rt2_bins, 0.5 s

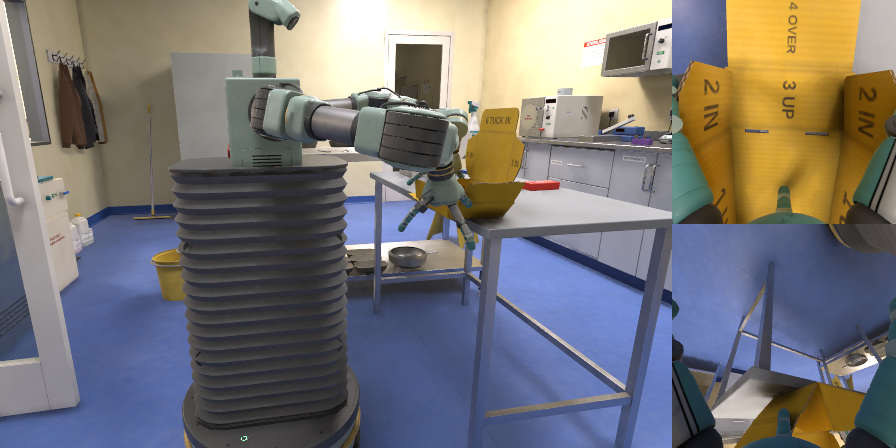R 444 -231 805, 26 23 -94, -10 97 21, 142, tips 0 -109 127, 95 55 129, -94 54 130. L 592 138 828, 0 29 -96, 87 47 14, 142, tips 0 109 127, 95 -55 129, -96 -55 129. Base. Camera 9 -1133 1071, 17 95 -25, 98 -17 -1

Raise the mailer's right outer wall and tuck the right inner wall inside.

0 128 146 170 104 135 125 0 128 128 128 128 128 128 127 129 127 128 128 128 128 128 128 0 128 128 128 128 128 128 128 128 128 128 128 128
